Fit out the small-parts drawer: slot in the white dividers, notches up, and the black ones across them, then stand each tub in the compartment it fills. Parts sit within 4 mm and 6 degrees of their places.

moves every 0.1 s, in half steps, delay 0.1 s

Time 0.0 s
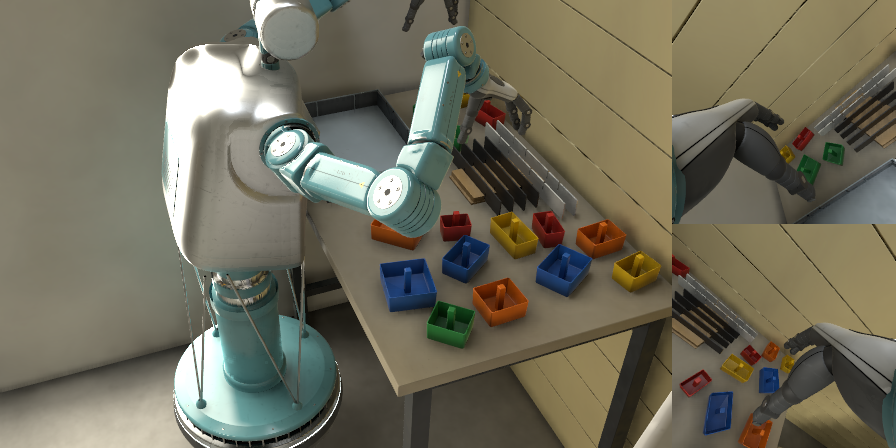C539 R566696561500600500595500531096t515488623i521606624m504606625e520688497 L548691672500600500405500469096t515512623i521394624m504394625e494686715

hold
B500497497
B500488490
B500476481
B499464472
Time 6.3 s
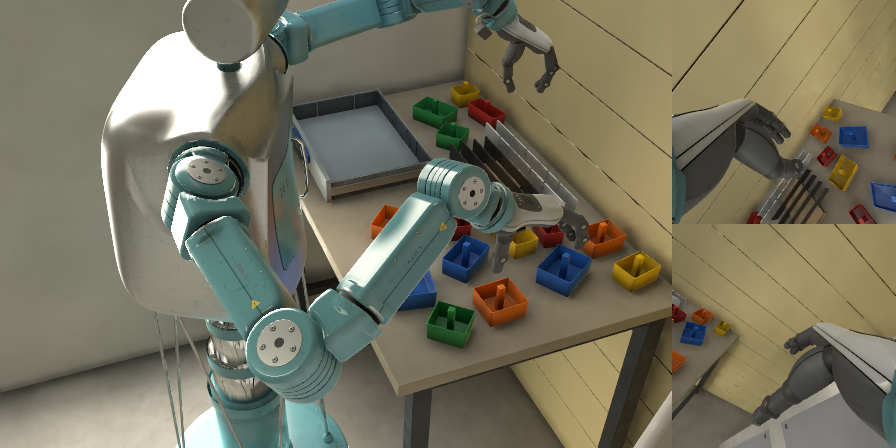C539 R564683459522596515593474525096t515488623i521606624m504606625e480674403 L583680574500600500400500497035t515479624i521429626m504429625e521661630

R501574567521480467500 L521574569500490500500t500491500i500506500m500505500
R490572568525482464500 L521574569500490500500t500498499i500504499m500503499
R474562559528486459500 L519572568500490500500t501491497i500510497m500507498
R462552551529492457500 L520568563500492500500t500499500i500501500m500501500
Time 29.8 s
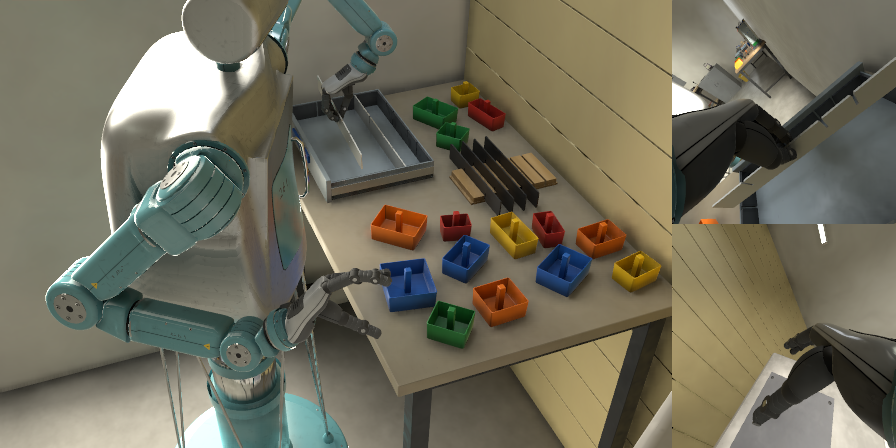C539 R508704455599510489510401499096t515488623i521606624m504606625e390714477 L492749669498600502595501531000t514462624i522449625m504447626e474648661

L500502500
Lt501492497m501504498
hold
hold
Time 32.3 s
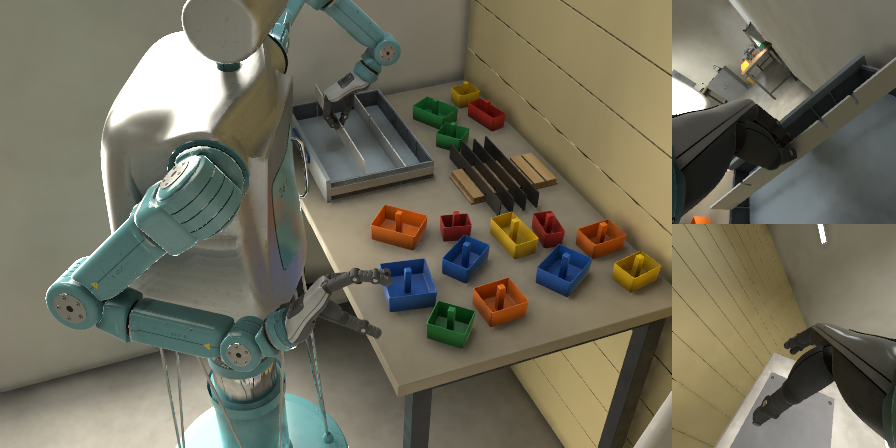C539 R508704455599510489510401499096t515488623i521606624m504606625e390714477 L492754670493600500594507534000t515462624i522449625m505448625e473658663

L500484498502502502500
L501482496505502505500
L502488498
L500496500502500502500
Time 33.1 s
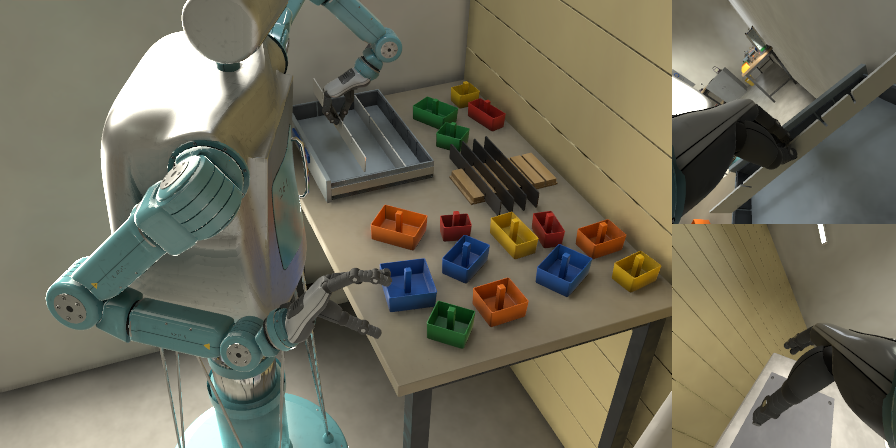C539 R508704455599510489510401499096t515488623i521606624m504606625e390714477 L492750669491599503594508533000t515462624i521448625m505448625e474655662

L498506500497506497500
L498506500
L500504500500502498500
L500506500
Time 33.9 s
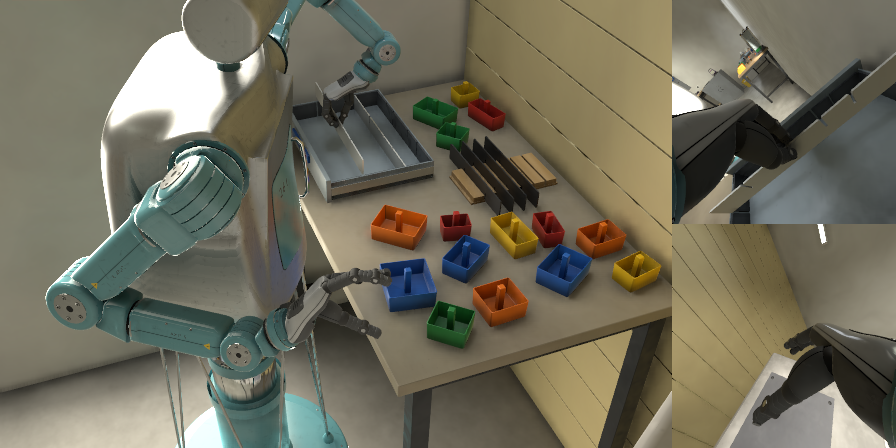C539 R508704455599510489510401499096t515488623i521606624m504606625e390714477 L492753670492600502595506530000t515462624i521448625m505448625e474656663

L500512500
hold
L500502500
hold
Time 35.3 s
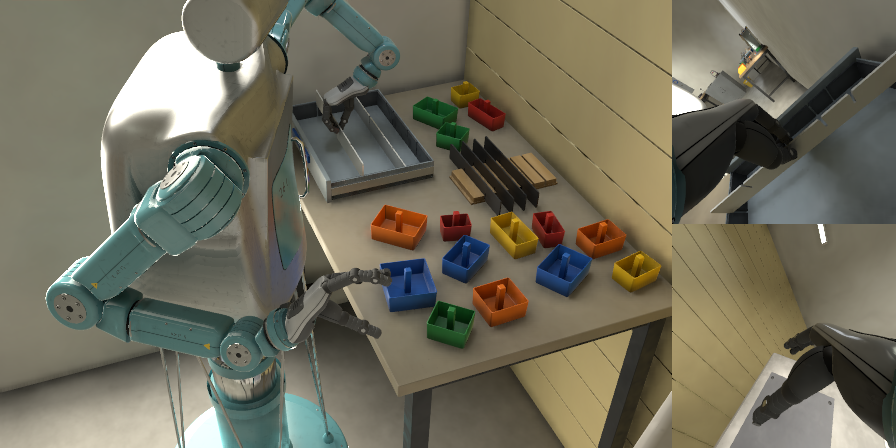C539 R508704455599510489510401499096t515488623i521606624m504606625e390714477 L492757669493600498595507530000t515462624i521448625m505448625e473661663

hold
hold
L500502500
L500506500
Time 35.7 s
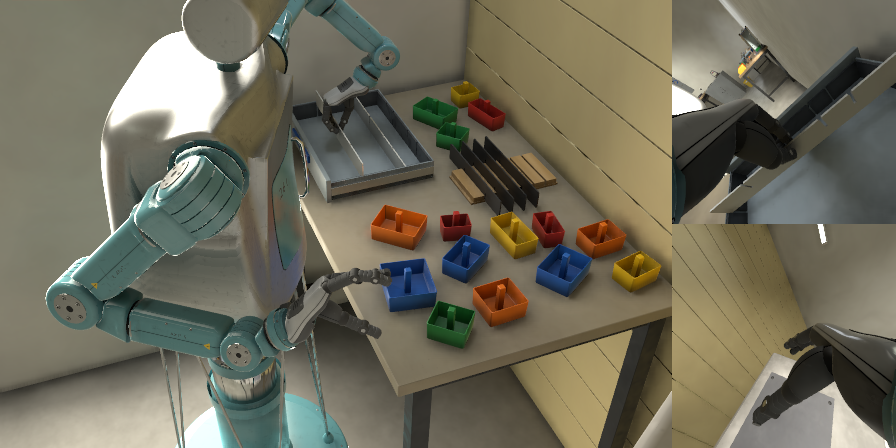C539 R508704455599510489510401499096t515488623i521606624m504606625e390714477 L492757670493600498595507530000t515462624i521448625m505448625e473662663

L500510500500500498500
L500510502
L500512500
L500512500
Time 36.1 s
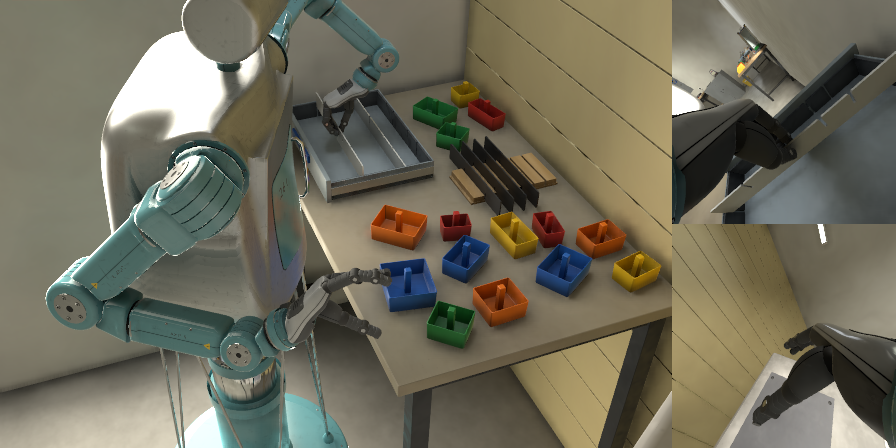C539 R508704455599510489510401499096t515488623i521606624m504606625e390714477 L492759670494600498595506530000t515462624i521448625m505448625e472663663

L500512500
L500510500
L500510500
L500510500
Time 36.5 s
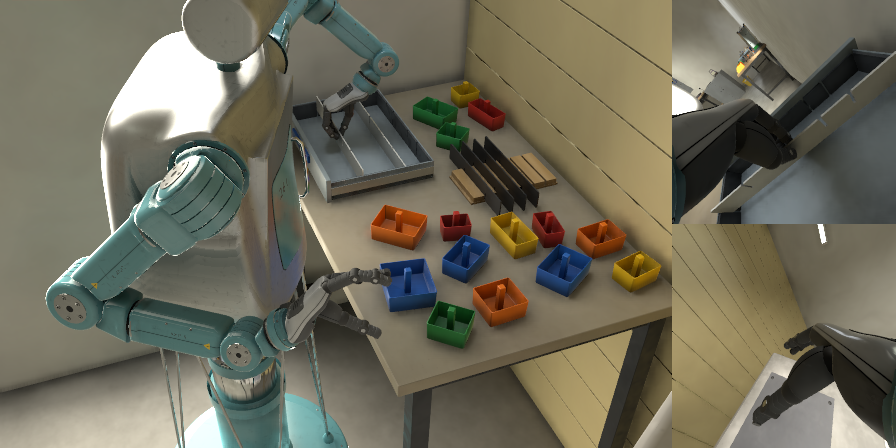C539 R508704455599510490510401499096t515488623i521606624m504606625e390714477 L492762670494600498595506530000t515462624i521448625m505448625e472667663

L500512500
L500512500
L500512500
L500512500
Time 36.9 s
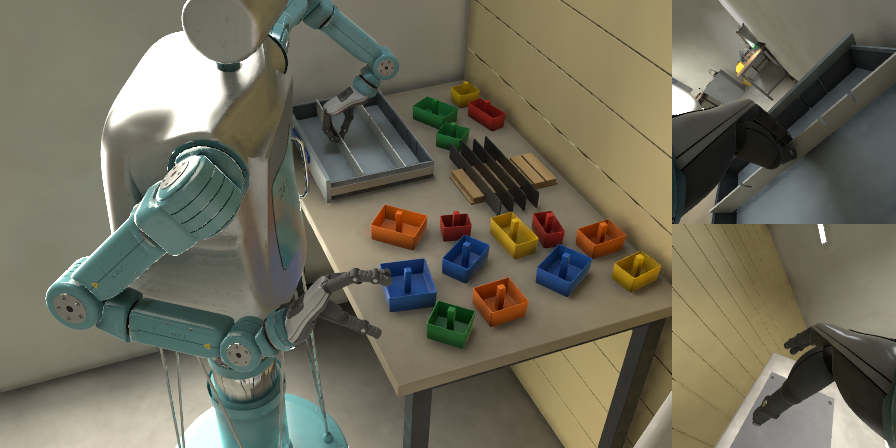C539 R508704455599510490510401499096t515488623i521606624m504606625e390714477 L492764670494600498595506530000t515462624i521448625m505448625e471670663

L502510500
L502510500
hold
L500502500
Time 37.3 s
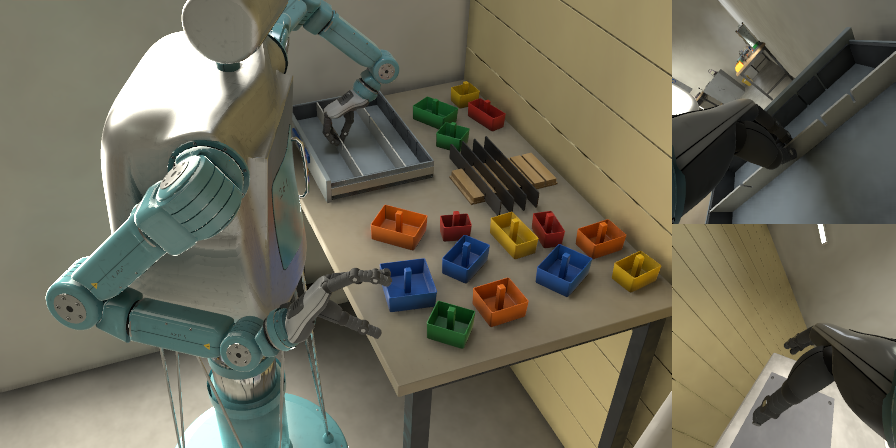C539 R508704455599510490510401499096t515488623i521606624m504606625e390714477 L492767670494600498595506530000t515462624i521448625m505448625e470673663

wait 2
Lt501495498i500504498
L500500500t500498500i500501500m500501500
Lt500501500i500499500m500499500
Lt500501500i500499500m500498500
Lt500502500i500498500m500498500
Lt500502500i500497500m500497500
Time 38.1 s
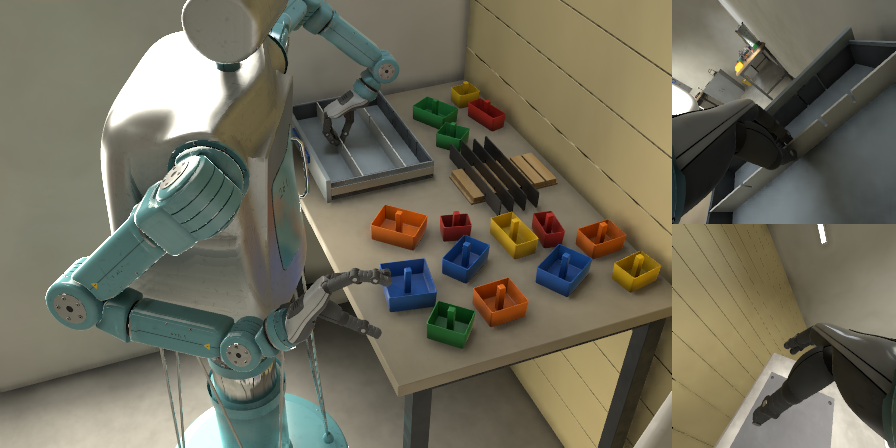C539 R508704455599510489510401499096t515488623i521606624m504606625e390714477 L492766670494600498595506530002t515463624i521447626m505446626e470673663

Lt500505500i500493500m500493500
hold
L500492500t500502500i500495500
L500480500
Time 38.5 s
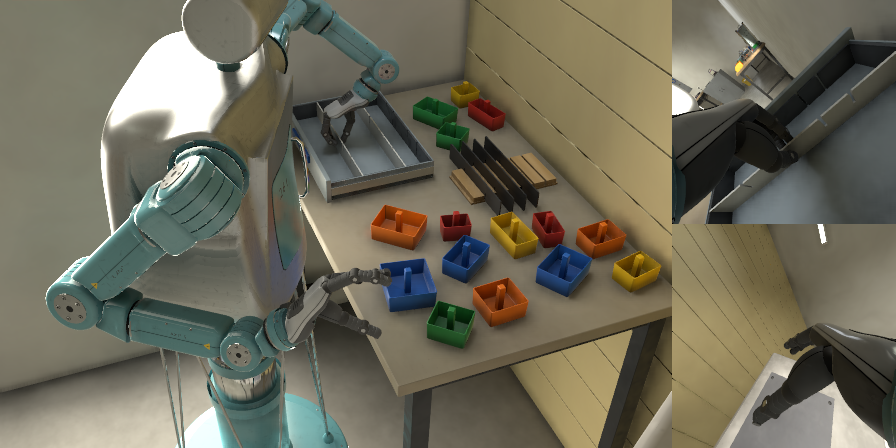C539 R508704455599510489510401499096t515488623i521606624m504606625e390714477 L492766670494600498595506530012t515467624i521441625m505440625e470673663

L502458498500498500500
L508432492500494500500
L525420476500482500500
L544426458500468500500e515448495
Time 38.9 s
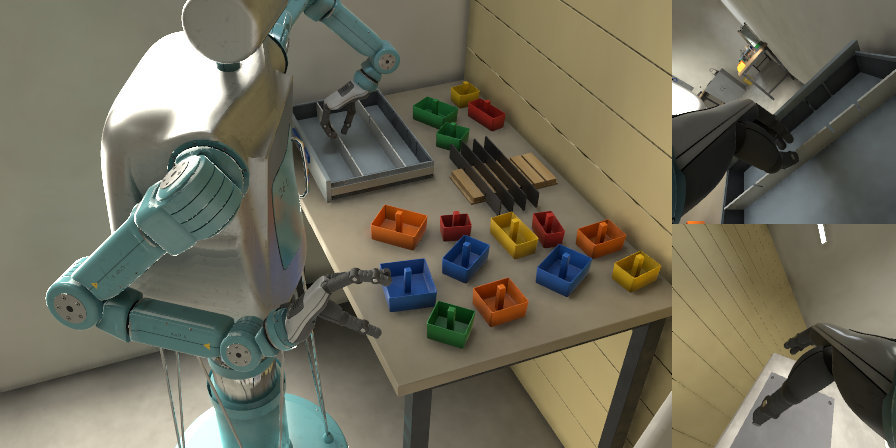C539 R508704455599510489510401499096t515488623i521606624m504606625e390714477 L493758669494600498595506532014t515468624i521439625m505439626e472662663

L563444441500454500500
L573468431500448500500
L578486426500444498500
L579496423500442498500
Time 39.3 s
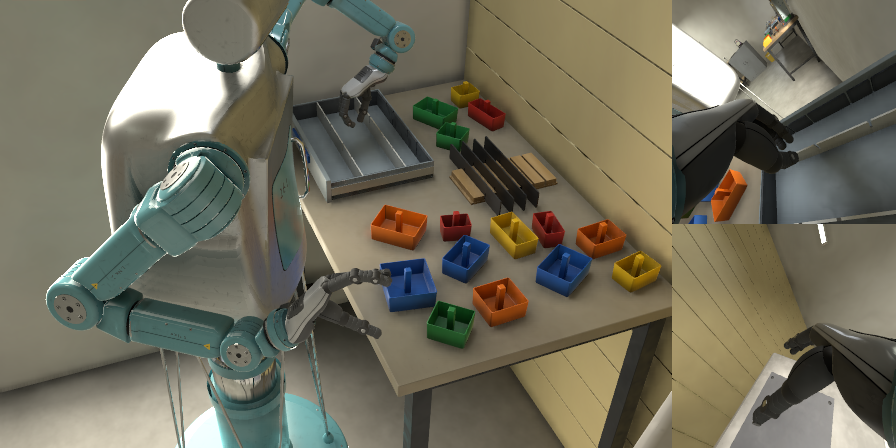C539 R508704455599510489510401499096t515488623i521606624m504606625e390715477 L505746657495600497581505559014t515468624i521439625m505439626e474658663

L581500423500442500500
L581502423500442500500
L581502423500440500500
L581500423502440498500
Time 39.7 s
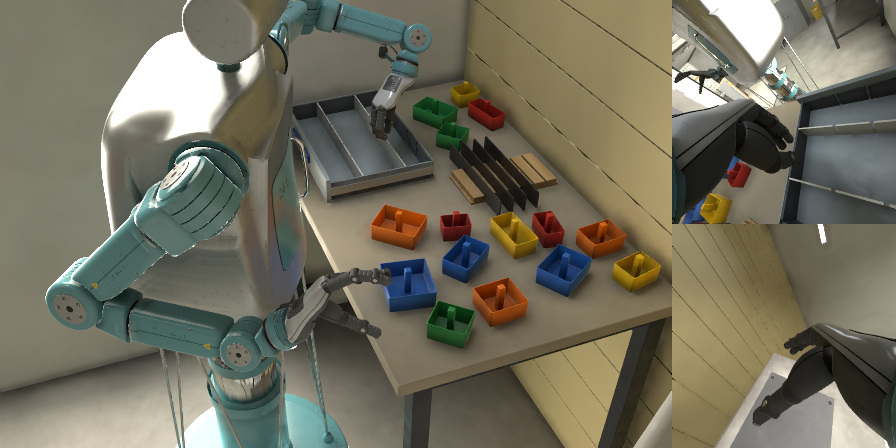C539 R508704455599510489510401499096t515488623i521606624m504606625e390715477 L522745641497600496550505587014t515468624i521439625m505439626e473678662

L579500421502442498500
L579500421502442500500
L579502423502442500500
L581502423502440500500
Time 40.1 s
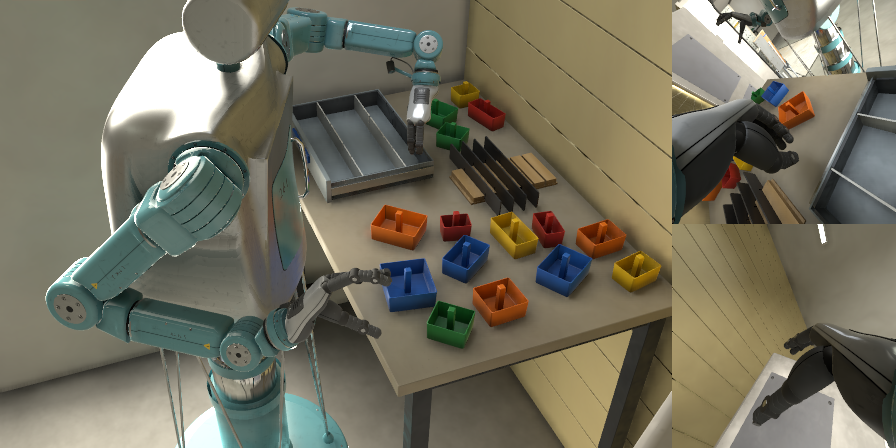C539 R508704455599510489510401499096t515488623i521606624m504606625e390715477 L539745624499600497509503600014t515468624i521439625m505439626e477688658

L579502423500440500500
L579502423500442498500
L579504423502442498500
L581502423502442500500
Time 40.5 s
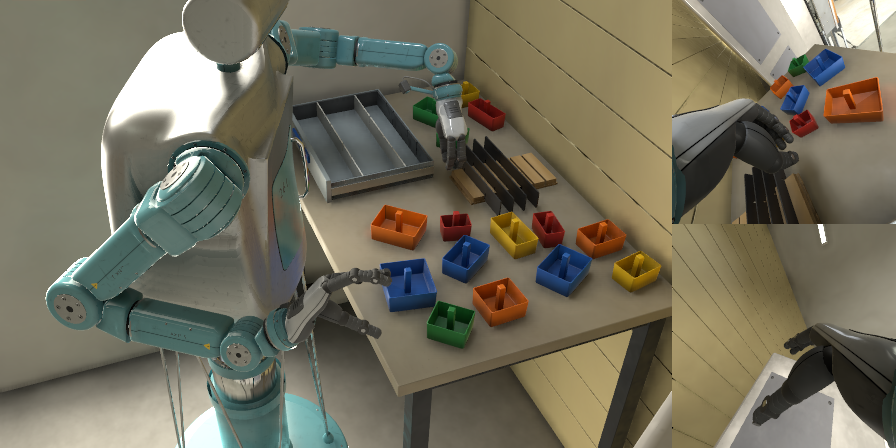C539 R508704455599510489510401499096t515488623i521606624m504606625e390715477 L556745607500600497466502594014t515468624i521439625m505439626e484696652

L581502423502442500500
L579502423502440500500
L579504421502440500500
L581504423502442500500
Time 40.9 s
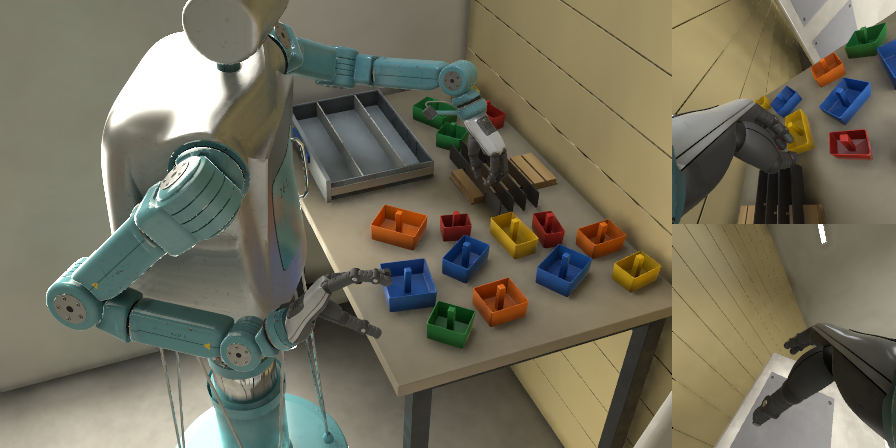C539 R508704455599510489510401499096t515488623i521606624m504606625e390715477 L574745590500600499430501572014t515468624i521439625m505439626e495704641

L581504423502442500500
L579508423502442500500
L572514429502446500500
L564522439502452500500
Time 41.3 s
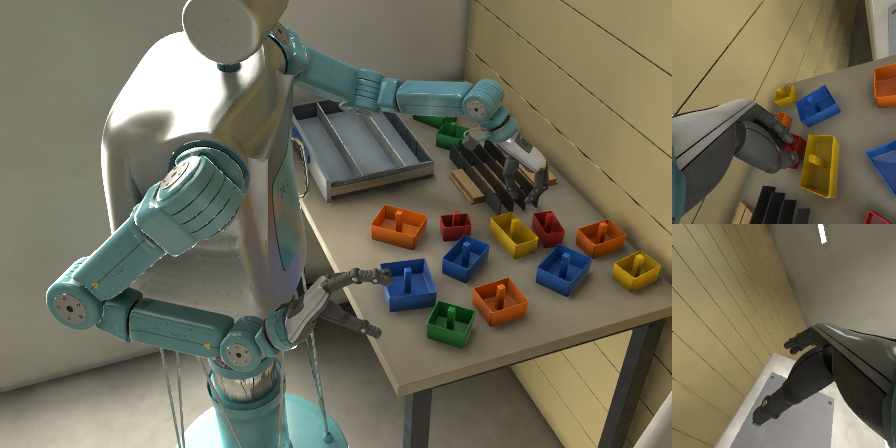C539 R508704455599510489510401499096t515488623i521606624m504606625e390715477 L591745573500600499407500536014t515468624i521438625m505439626e509709622

L546526457502466500500
L524526478504480499500
L509520494
hold
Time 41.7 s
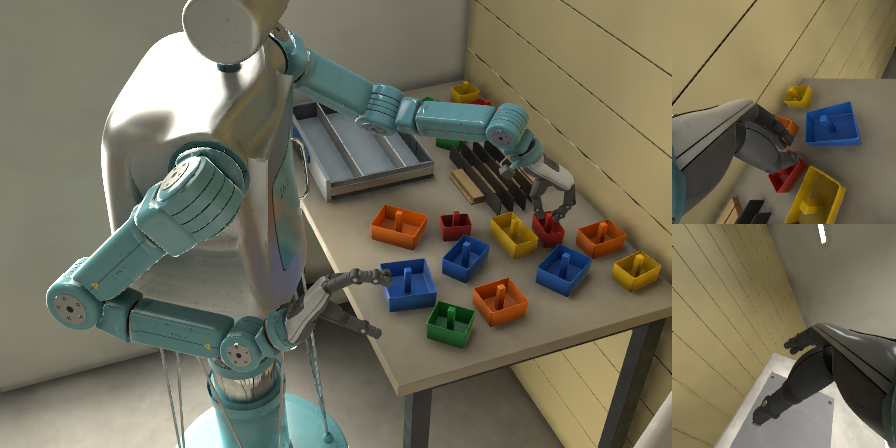C539 R508704455599510489510401499096t515488623i521606624m504606625e390715477 L601749563500600499401500511014t515468624i521438625m505439626e516709605

L498504500500500500500
hold
hold
hold
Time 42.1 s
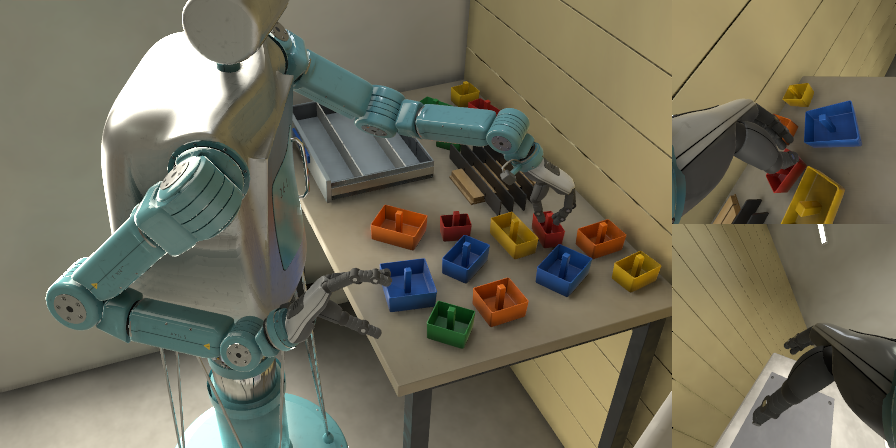C539 R508704455599510489510401499096t515488623i521606624m504606625e390715477 L601750563500600500400500510014t515468624i521438625m505439626e516709605

L500502502
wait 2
L500500502
B501501505
B504501517
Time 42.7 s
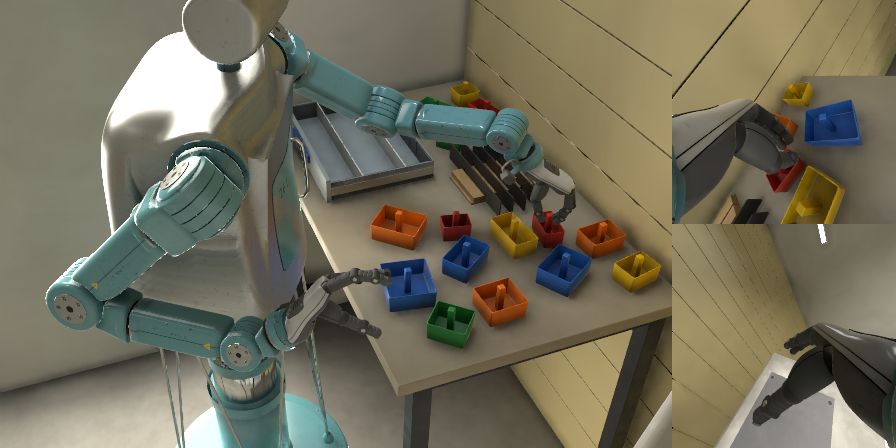C539 R508704455599510490510401499096t515488623i521606624m504606625e390715477 L601751564500600500401500510014t515468624i521438625m505439626e516710605

B508502532
B511503546
B514504557
B516504565
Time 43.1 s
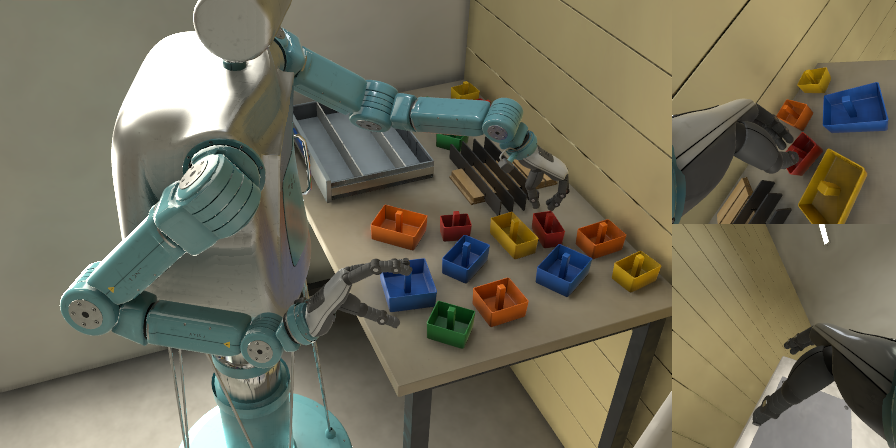C539 R517704462599510499510401500096t515488623i521606624m504606625e398715473 L601751579500600500400500501014t515468624i521438625m505439626e512710612

B516504568
B516505566
B515504561
B512503552
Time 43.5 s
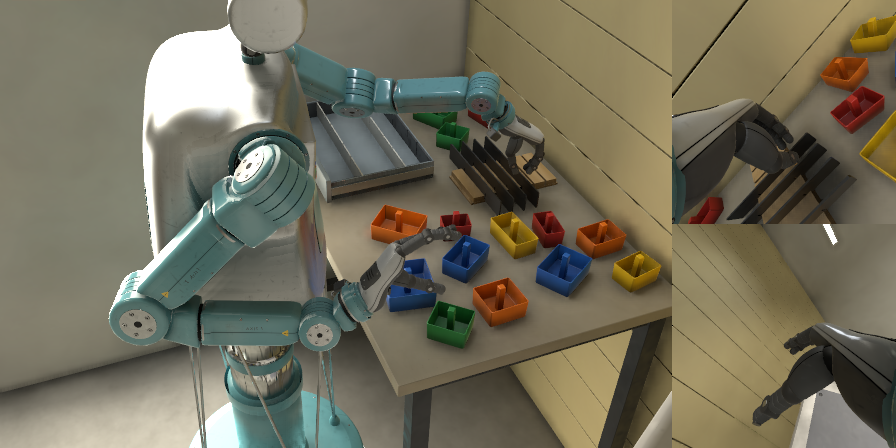C539 R537704481598510519510401502096t515488623i521606624m504606625e418715468 L595751612500600500402500481014t515468624i521438625m505439626e501710627

B509503539
B506502524
hold
hold
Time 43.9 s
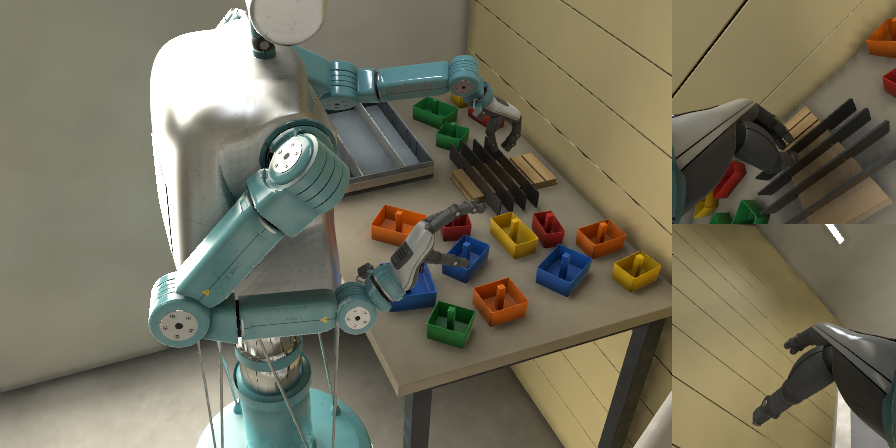C539 R547704495595510531510401503096t515488623i521606624m504606625e431715466 L588751633500600500405500468014t515468624i521438625m505439626e493710635

hold
hold
hold
L502512500
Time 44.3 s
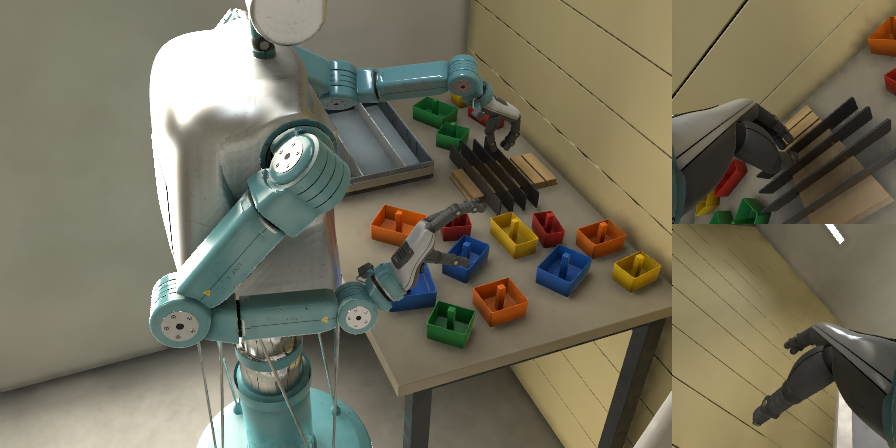C539 R547704495595510531510401503096t515488623i521606624m504606625e431715466 L588751632500600500405500468014t515468624i521438625m505439626e493710635

L502524498
L502538498
L504544499
L502542500
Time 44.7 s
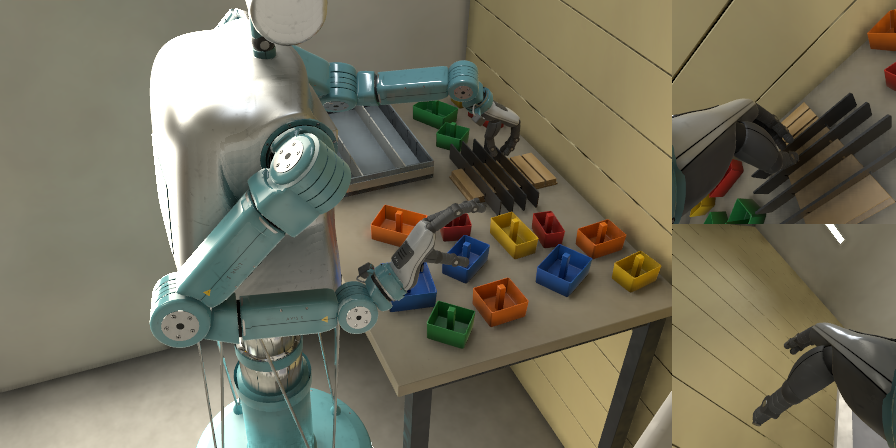C539 R547704495594510531510401503096t515488623i521606624m504606625e431715466 L588755632500600500405500468014t515468624i521438625m505439626e493711633

L500536500t500497500i500503500m500503500
L500530498t500495500i500505500m500506500
L500526498i500506500
L500518500t500496500i500506500m500506500
